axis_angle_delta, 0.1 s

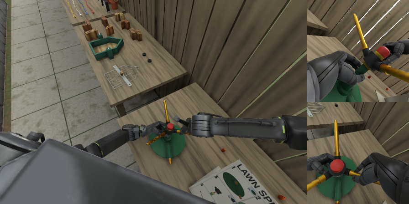R 391 -18 163, -28 29 -92, 93 -16 -33, 1, tips 12 29 104, 13 48 105, 5 37 58, -8 34 52, -17 33 47. L 390 38 99, -19 -98 -4, -98 19 -1, 16, tips 13 -25 104, 20 -53 105, 6 -54 105, -9 -36 47, -18 -35 43. Base. Camera 121 22 769, 52 19 -83, 33 -94 0

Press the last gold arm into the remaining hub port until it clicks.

right position: 0.0 0.8 -0.3; rotation: 0.73 0.59 -0.34 0.3; gripper: 0.0; thumb: 0.3 2.2 -0.9; index: 0.4 -1.9 -0.9; middle: 0.0 0.0 -0.2; ring: 0.0 0.0 -0.2; little: 0.0 0.0 -0.1
left position: 0.0 0.0 0.0; gripper: 0.1; thumb: 0.2 -1.8 -0.6; index: -0.2 1.2 -0.4; middle: -0.1 1.1 -0.5; ring: 0.0 0.0 0.0; little: 0.0 0.0 0.0
base: 0.0 0.0 0.0
